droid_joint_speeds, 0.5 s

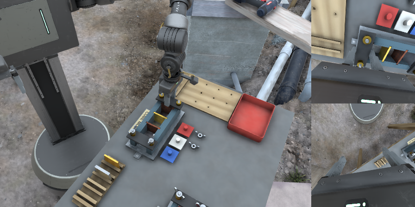R joints 142 20 -113 133 -53 33 -157, 362 -137 1138, 0 0 -100, 0 100 0, 110. L joints 108 52 -124 108 -68 5 -9, 482 396 923, 0 0 -100, 46 -89 0, 39. Torso joints 744. Base. Camera 1036 -24 1716, -54 35 -76, 53 85 1

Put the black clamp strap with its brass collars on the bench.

[0.00, 0.00, 0.00, -0.01, 0.00, 0.00, 0.00, 0.00, 0.24, -0.01, 0.01, -0.03, -0.15, 0.20, -0.04, 0.99, -0.001, 0.000, 0.000, 0.000]
